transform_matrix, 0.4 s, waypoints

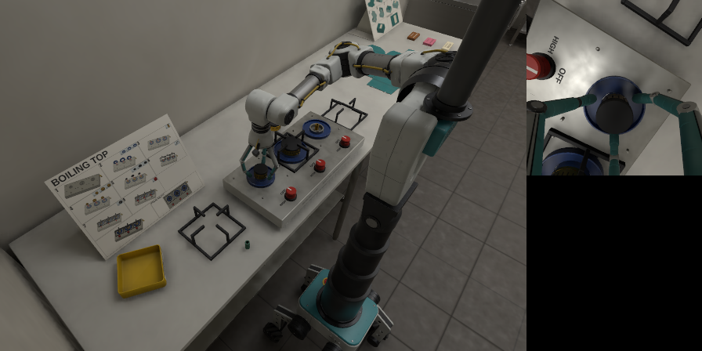R 431 20 89, 0 0 -100, 100 -1 0, 64, tips 0 -39 199, 34 20 200, -33 19 199. Base. Camera -93 636 946, 43 -52 -73, -76 -65 1
matrix: 0.012 1.000 -0.001 0.431 1.000 -0.012 -0.002 0.020 -0.002 -0.001 -1.000 0.089; gripper: 0.064; thumb: 0.000 -0.039 0.199; index: 0.034 0.020 0.200; middle: -0.033 0.019 0.199
base: 0.000 0.000 0.000

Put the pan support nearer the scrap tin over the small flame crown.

matrix: 0.012 1.000 -0.001 0.431 1.000 -0.012 -0.002 0.022 -0.002 -0.001 -1.000 0.131; gripper: 0.065; thumb: 0.000 -0.038 0.199
